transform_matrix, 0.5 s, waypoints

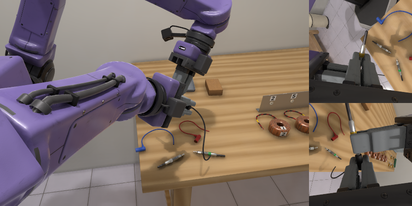R 479 161 194, 55 61 -57, 38 43 82, 11. L 450 194 198, -40 -41 -82, 55 61 -58, 9. Camera 450 -255 494, -9 81 -57, 100 8 -4
right matrix: -0.743 0.382 0.549 0.479 0.669 0.428 0.608 0.161 -0.003 0.819 -0.573 0.194; gripper: 0.011
left matrix: -0.734 0.547 -0.403 0.450 0.679 0.607 -0.413 0.194 0.019 -0.576 -0.817 0.198; gripper: 0.009

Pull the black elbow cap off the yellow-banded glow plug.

right matrix: -0.738 0.390 0.551 0.486 0.675 0.433 0.598 0.155 -0.005 0.813 -0.583 0.194; gripper: 0.000
left matrix: -0.728 0.553 -0.405 0.450 0.685 0.618 -0.386 0.193 0.037 -0.559 -0.829 0.198; gripper: 0.000
